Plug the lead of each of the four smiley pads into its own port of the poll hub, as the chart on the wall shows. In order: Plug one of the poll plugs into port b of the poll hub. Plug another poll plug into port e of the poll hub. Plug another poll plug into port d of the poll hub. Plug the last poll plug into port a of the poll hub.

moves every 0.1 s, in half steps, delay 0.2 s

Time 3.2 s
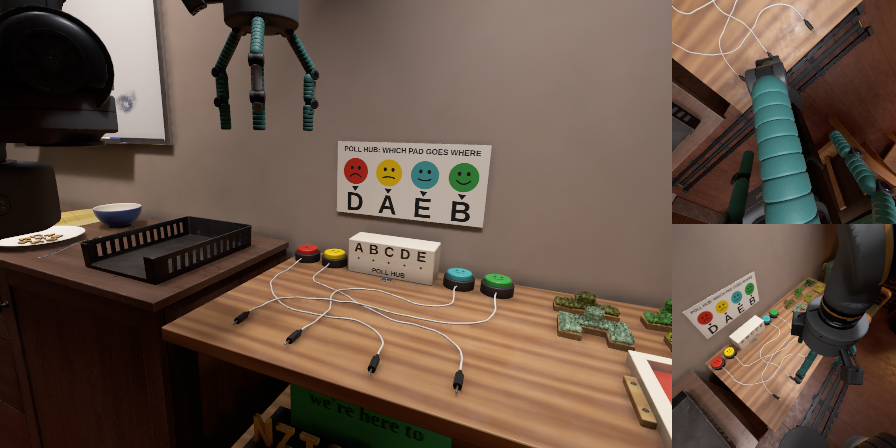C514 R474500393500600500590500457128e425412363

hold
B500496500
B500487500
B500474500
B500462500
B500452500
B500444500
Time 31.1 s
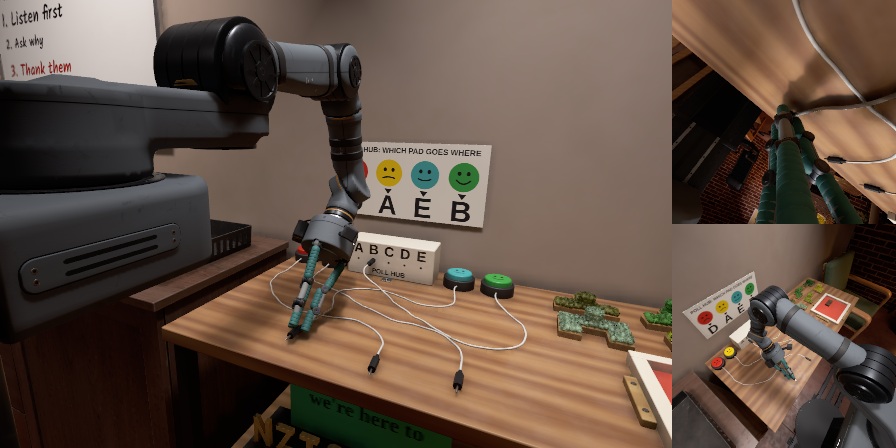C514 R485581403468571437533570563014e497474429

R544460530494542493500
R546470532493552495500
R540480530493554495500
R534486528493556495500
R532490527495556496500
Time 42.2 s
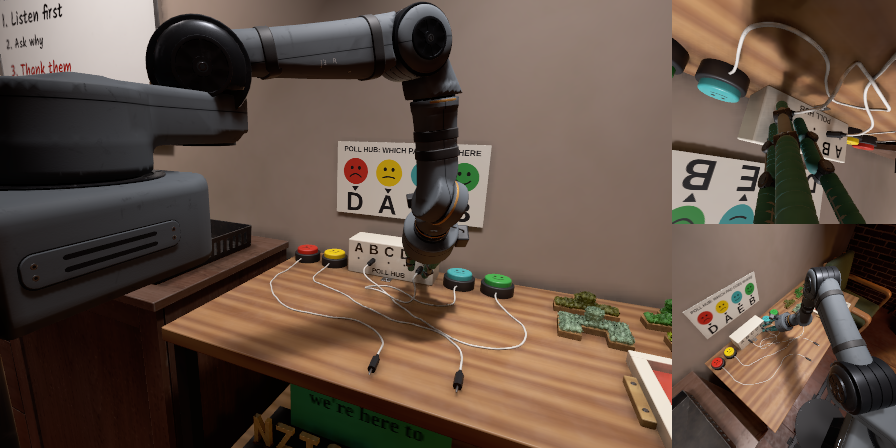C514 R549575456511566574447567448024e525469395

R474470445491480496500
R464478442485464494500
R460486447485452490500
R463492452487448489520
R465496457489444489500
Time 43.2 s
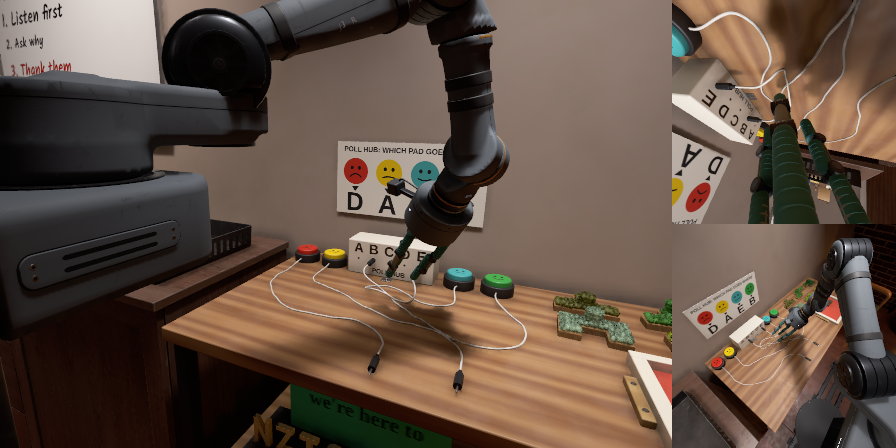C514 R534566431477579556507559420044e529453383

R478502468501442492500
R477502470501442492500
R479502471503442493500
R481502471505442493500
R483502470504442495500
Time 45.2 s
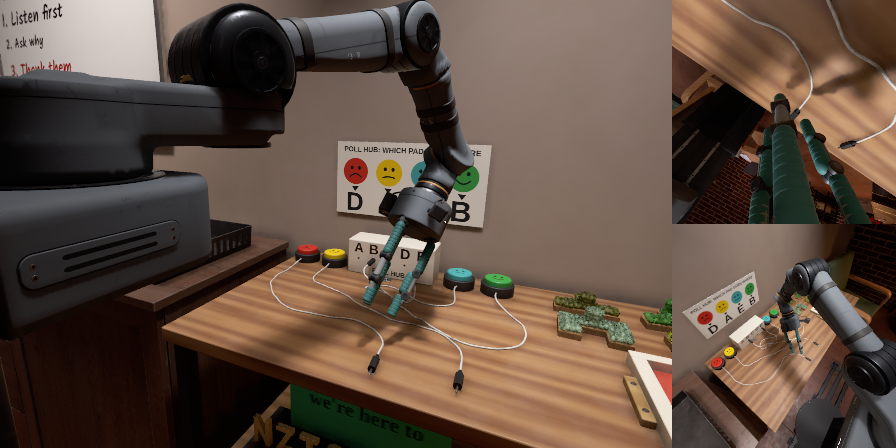C514 R519570399456579456549562561044e524465405

R496520464487456499500
R497524469488470498500
R498524478491484496500
R499520487494494498500
R498512493
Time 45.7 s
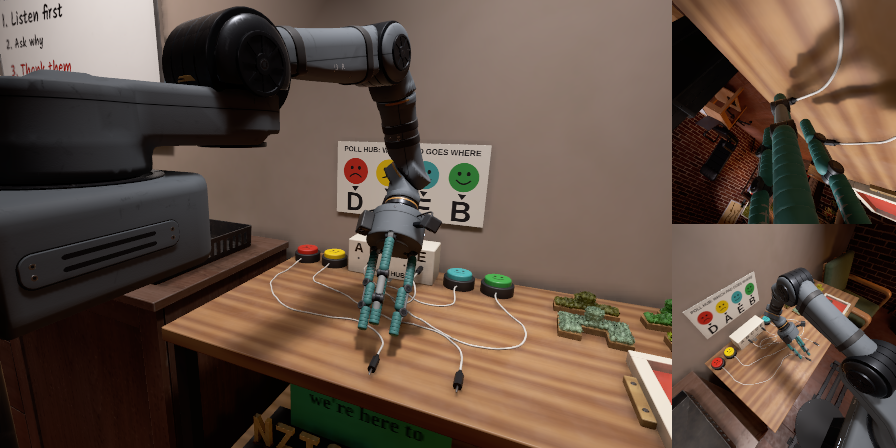C514 R518575389477572435522569569044e516469415

hold
hold
hold
R501504498500500500495
R501508496500502500483
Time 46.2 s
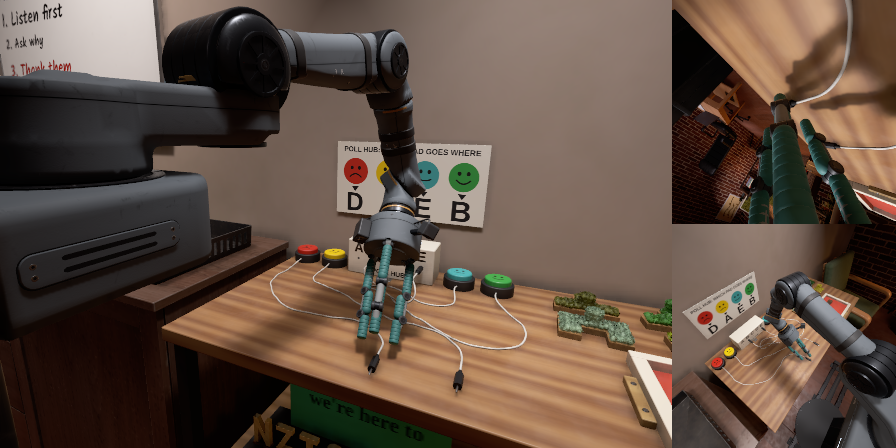C514 R518577388478571433522570568044e515472416

R501512492500504500500
R499516487500504500500
R497520484500504500500
R497518484
R496514488
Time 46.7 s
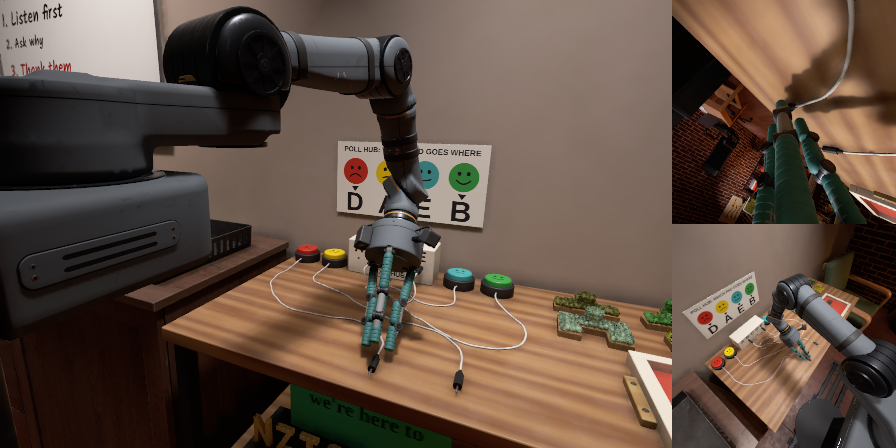C514 R518580386477571434523570567027e516474415

R497510492500500500491
R500508496
R501508498
R500506500
R500504500500500500481
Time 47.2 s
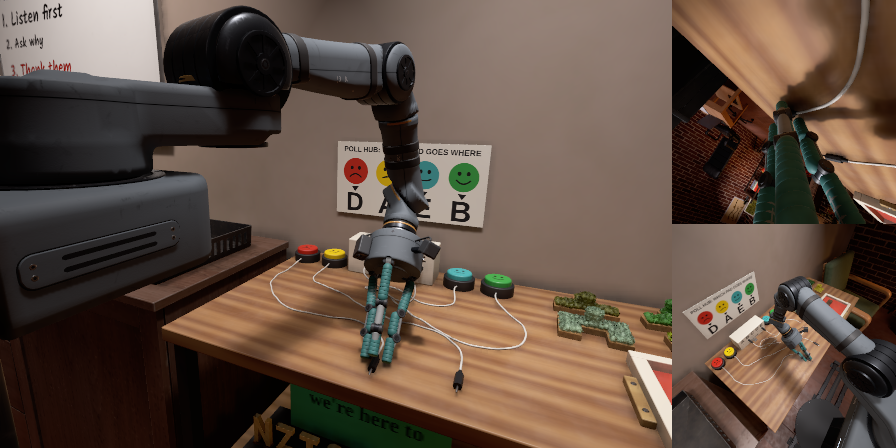C514 R517584383476571434524571567021e518477414

R500502500
hold
hold
hold
hold
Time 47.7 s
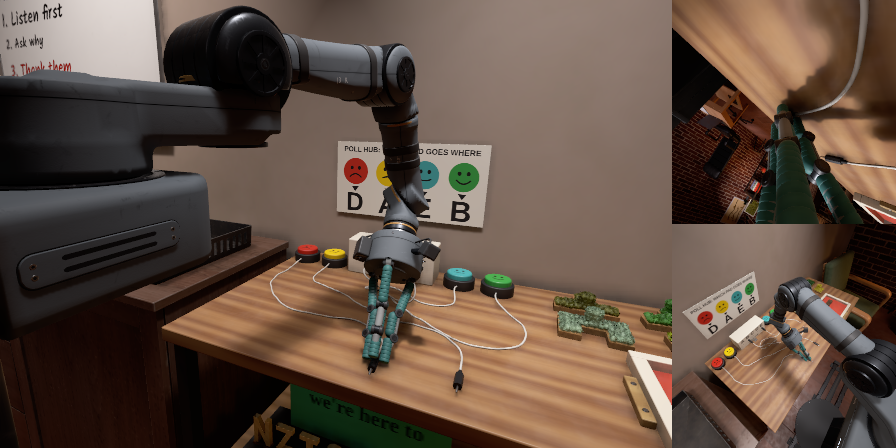C514 R517584383476571434524571567015e518477414

hold
hold
hold
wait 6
R500490500
R501476503
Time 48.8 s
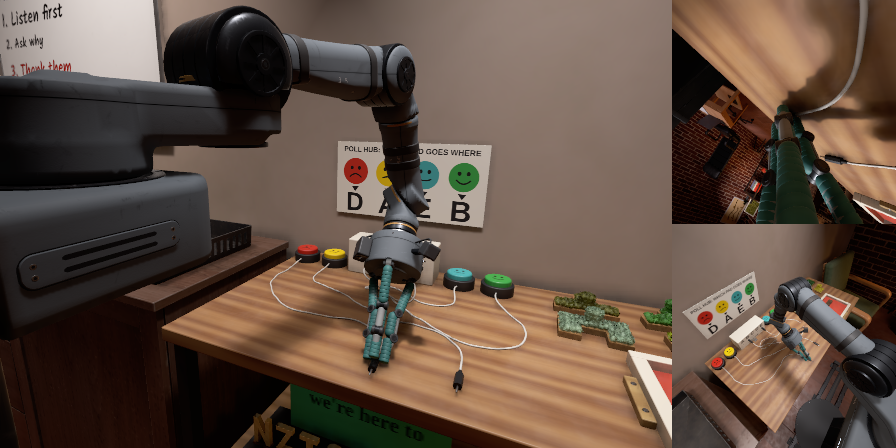C514 R517584383476571434524571567014e518477414

R502458511502506501500
R500446522504514501500
R504450536504530500500
R505460544505546498500
R504472546505556498500
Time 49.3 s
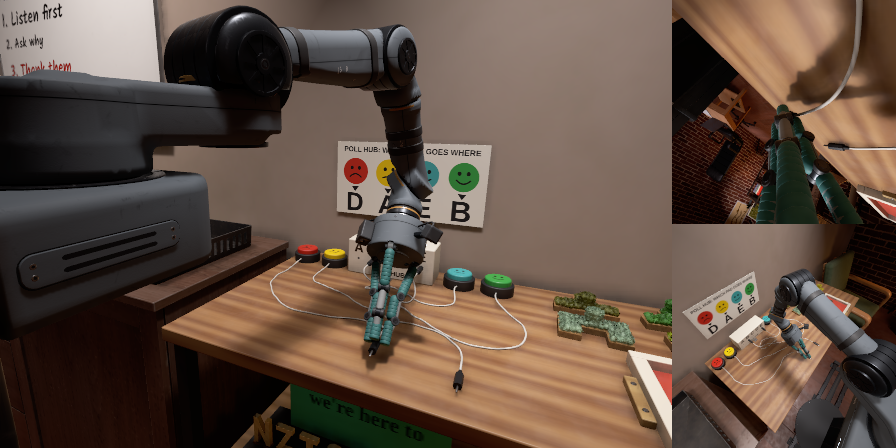C514 R517576386473572436527569567014e518470413

R505482544503560497500
R505486543501562496500
R504490540500560496500
R505494538500560496500
R506496536500562496500
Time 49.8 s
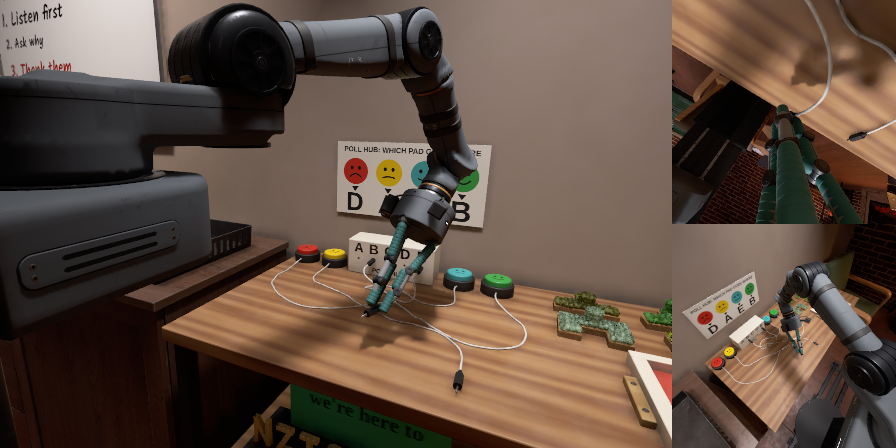C514 R518568398449575458559566547014e526468404

R508496535497562497500
R508496535497560497500
R508496535497560497500
R506498534496562499500
R508498535496562500500
